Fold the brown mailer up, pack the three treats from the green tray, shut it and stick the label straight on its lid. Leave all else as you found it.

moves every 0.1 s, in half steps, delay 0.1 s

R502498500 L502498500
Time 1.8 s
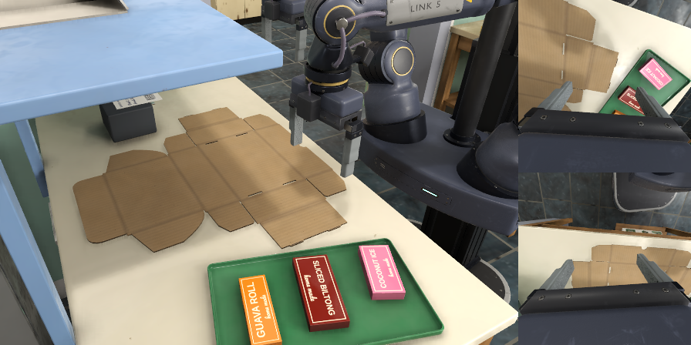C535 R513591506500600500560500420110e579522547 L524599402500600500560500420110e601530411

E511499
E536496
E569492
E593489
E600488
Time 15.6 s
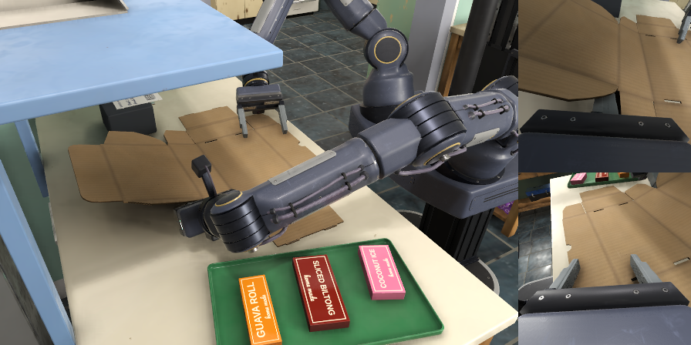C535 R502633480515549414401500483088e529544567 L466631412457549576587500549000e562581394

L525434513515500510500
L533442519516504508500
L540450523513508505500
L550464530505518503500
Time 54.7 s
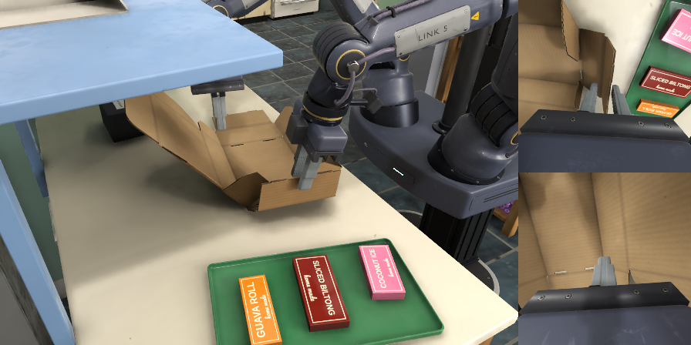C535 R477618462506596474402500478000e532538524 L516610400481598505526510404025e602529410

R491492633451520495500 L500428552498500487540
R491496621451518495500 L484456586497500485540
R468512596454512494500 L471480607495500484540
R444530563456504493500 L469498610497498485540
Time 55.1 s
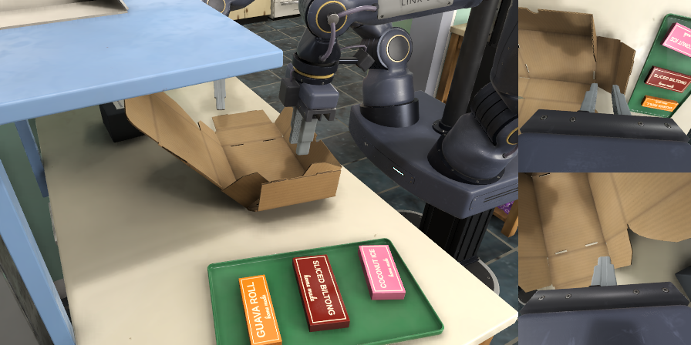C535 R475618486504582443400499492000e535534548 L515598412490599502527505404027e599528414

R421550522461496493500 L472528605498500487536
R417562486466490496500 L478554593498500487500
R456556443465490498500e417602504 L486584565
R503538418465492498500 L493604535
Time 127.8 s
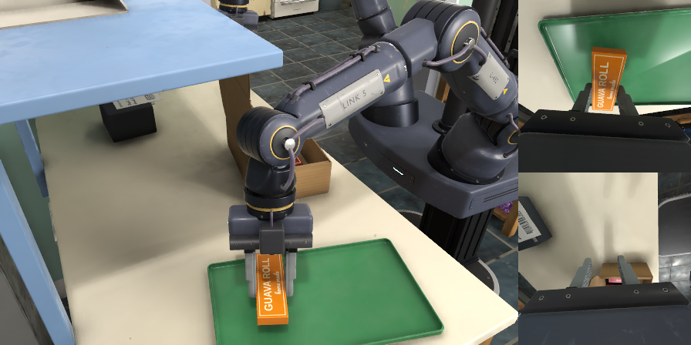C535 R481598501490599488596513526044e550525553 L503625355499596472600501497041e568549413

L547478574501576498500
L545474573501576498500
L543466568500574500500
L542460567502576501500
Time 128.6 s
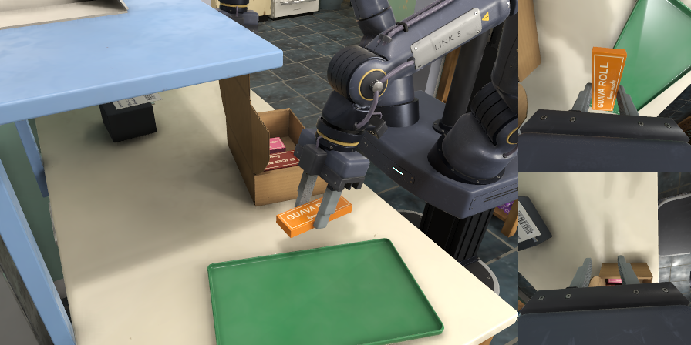C535 R481598500490599488596513526044e550525553 L519613384475596488545500411041e603526414

L491480617500522500500
L477490626
L469496628
L468500626
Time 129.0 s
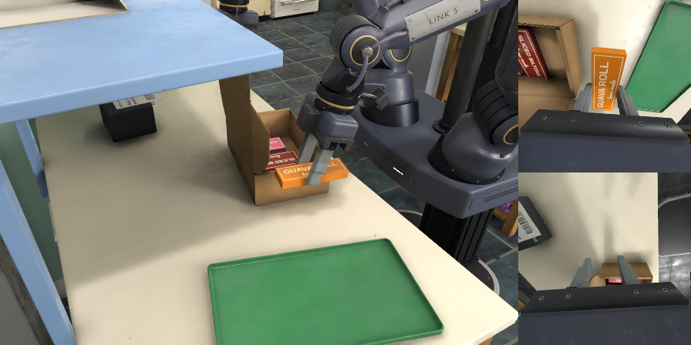C535 R481598501490599488596513526044e550525553 L518609406473596492527500404041e606524418

L467520614
L469536599
L480530560
hold
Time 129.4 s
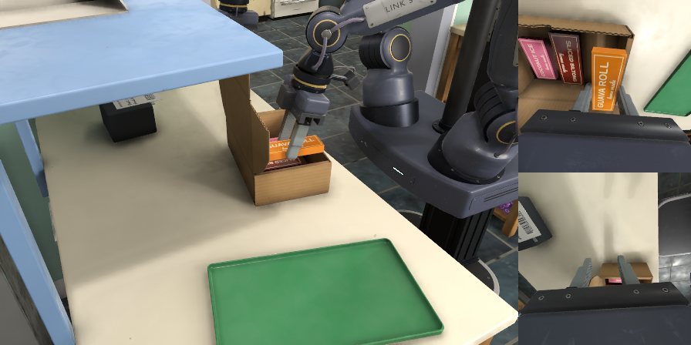C535 R481598501490599488596513526044e550525553 L511612430473596492527500404041e598524425

hold
hold
hold
hold
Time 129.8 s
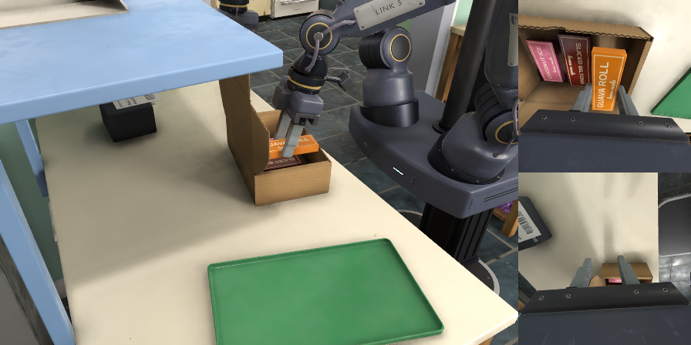C535 R481598501490599488596513526044e550525553 L510614433473596493527500404041e596524426

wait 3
L501540498
L498576499
L498580499
L498558499
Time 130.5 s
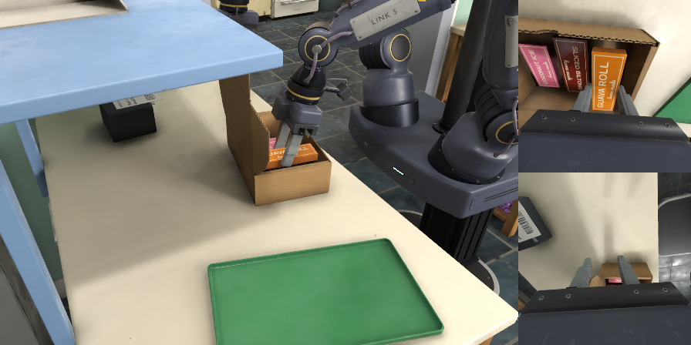C535 R481598501490599488596513526044e550525553 L509621432473596493527500404041e592526427

L500546500
L500540500500500500510
L501524498500500500508
L501508498
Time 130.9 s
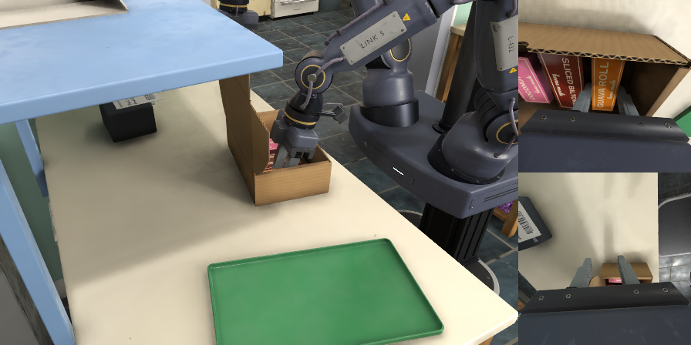C535 R481598501490599488596513526044e550525553 L509633432473596493527500404041e586528427

hold
hold
hold
hold
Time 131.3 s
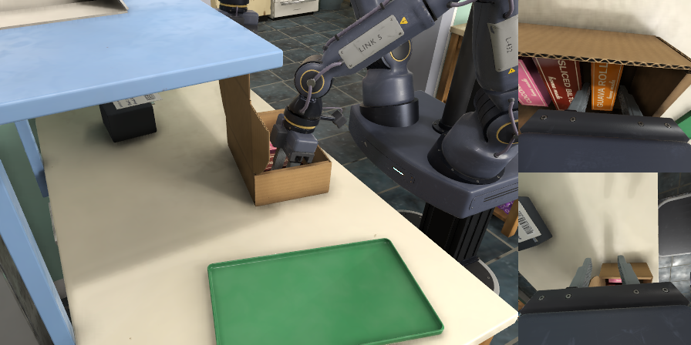C535 R481598501490599488596513526044e550525553 L509634432473596493527500404049e585529427

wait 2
L512462504498518499500
L519424508495538497500
L521394507493554496500
L519390499491560495500
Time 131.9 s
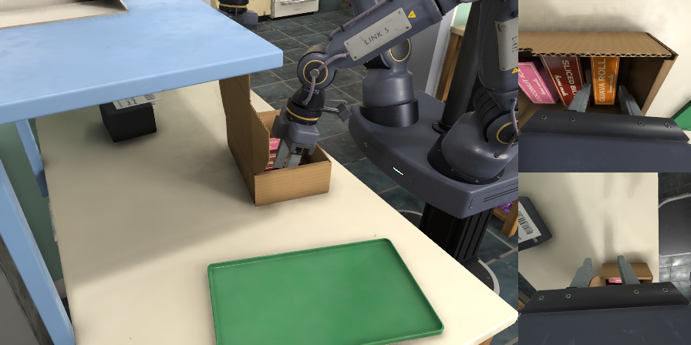C535 R481598501490599488596513526044e550525553 L510627433473596494515498401049e591527425

L515398467489566494500
R499498497 L516414436489570494500
R492494485 L515440406490568493500
R484490471500498500500 L514458388490566493495
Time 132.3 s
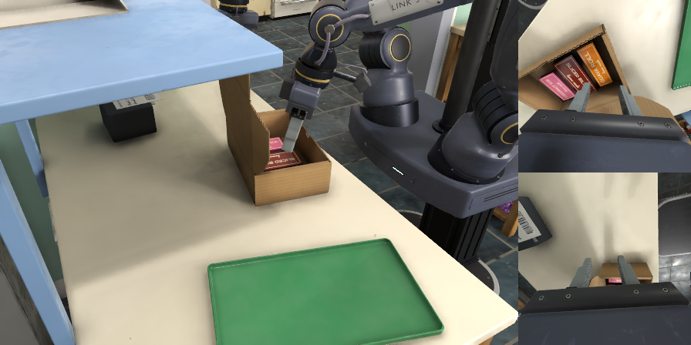C535 R481598500490599488596513526044e550526552 L514606427475597499470492405049e602525419

R479488462 L507468384489568494500
R479488462 L493468393489570494500
R478490464 L454472424489570494500
R476494467 L420478458491564495500
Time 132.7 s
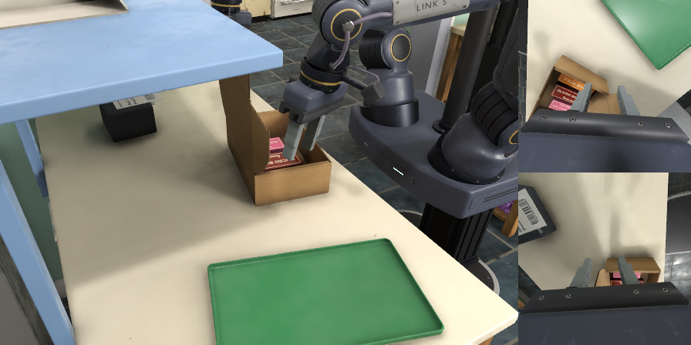C535 R477596494490599488595513527044e545527548 L515599404480598504429488430044e603528411

R483498480 L435488486493542496500
hold
L501496503
hold
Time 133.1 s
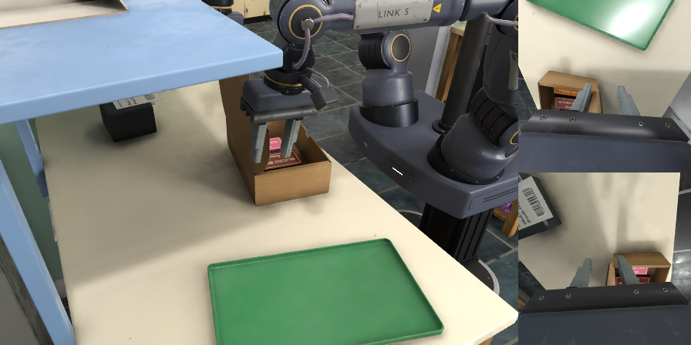C535 R473596489490599488596513527044e541529544 L503596399485599505411489456044e590535408

hold
hold
L501500503
R499498502
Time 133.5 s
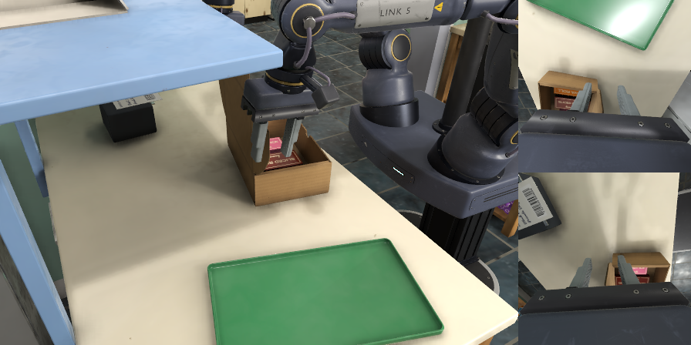C535 R473596489490599488595513527044e541529544 L503596399484599505411488456044e590534408

L501500503
hold
hold
hold
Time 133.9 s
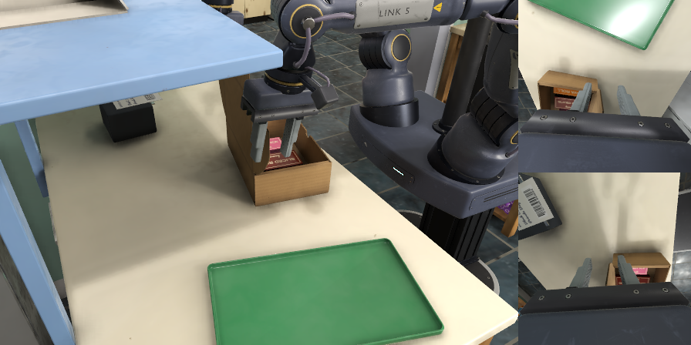C535 R473596489490599488595513527044e541529544 L503596399484599505411488456044e590534408

R510500485 L496500516
R516502470 L490502531
R519504460 L488504541
R517504464500500500460 L491504538500498500460
R522502480500500500460 L504504527500498500460
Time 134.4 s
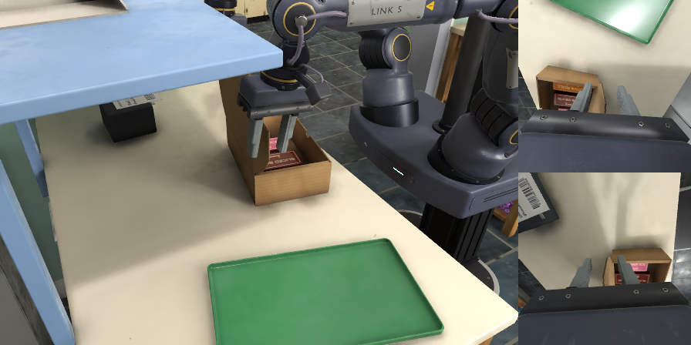C535 R475596484490599488595513527044e541529542 L501597404484599505411488456044e589534410

R526500498500500500460 L518502514500500500460
R520500504 L520500506
L510498503500500500466
R502500501500500500466
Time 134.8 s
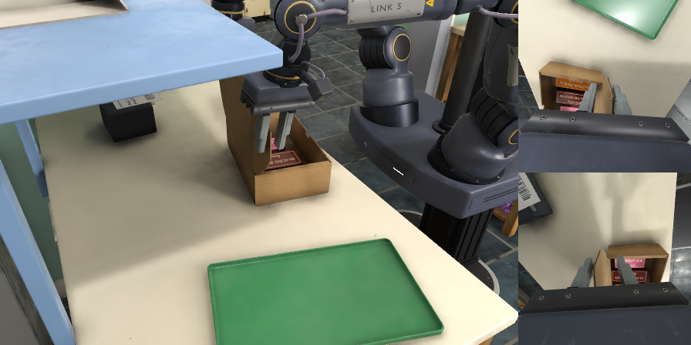C535 R479597482490599488595513527034e542528542 L503597408484599504411488455020e590533411

hold
hold
hold
hold
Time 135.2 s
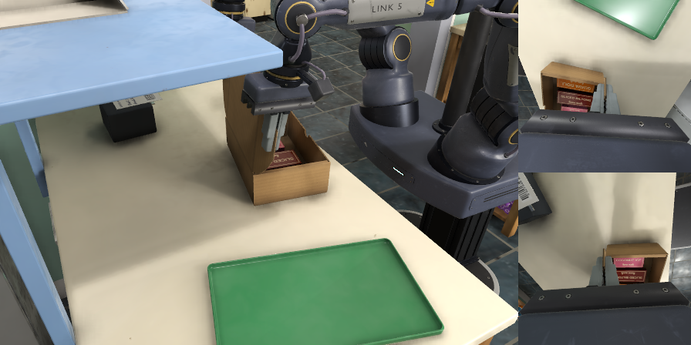C535 R479597482490599488596512527002e542528542 L503597408485599505412488455003e590533411

hold
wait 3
R502496501 L503496499
hold
hold
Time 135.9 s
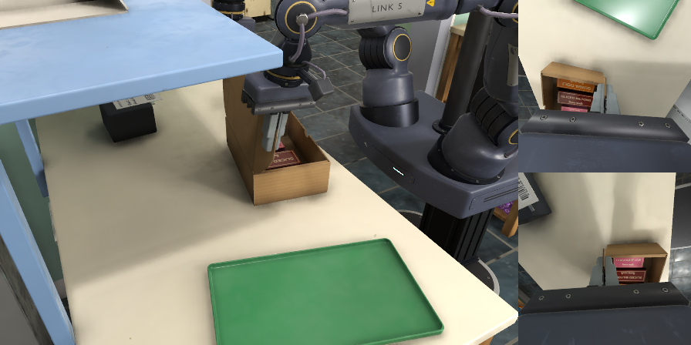C535 R480597482491599488596512527002e542528542 L503597408485599505411488455002e590533411

hold
R512500502496530500500 L511502506504474502500
R524504501494560499500 L519504512507446504500
R534502500492576498500 L524502519508432502500
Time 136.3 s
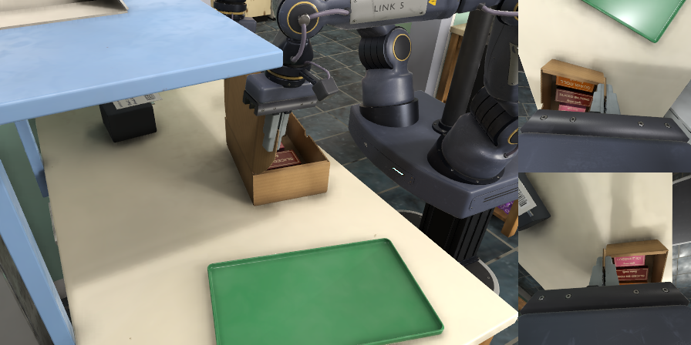C535 R481597482489599488598512514002e543528542 L504598408484599504417488445002e591532411

R533504497490576497500 L520502522508432502500
R531504493490576497500 L517502524508434502500
R531502489492578498500 L516502526508432502500
R529502484491578495500 L513502527508432502500
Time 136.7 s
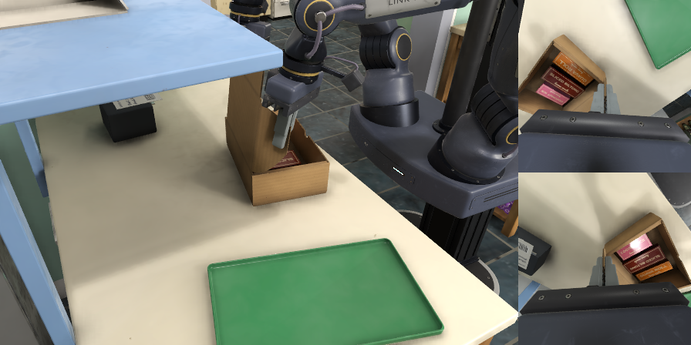C535 R487598481484598488591510460002e549525543 L508598412480598501453491412002e596528415

R525502482491576495500 L510500528508434502500
R523502478491576495500 L506500528508434502500
R522500475493574496500 L503500529508434502500
R518500474492576498500 L499500529510432503500
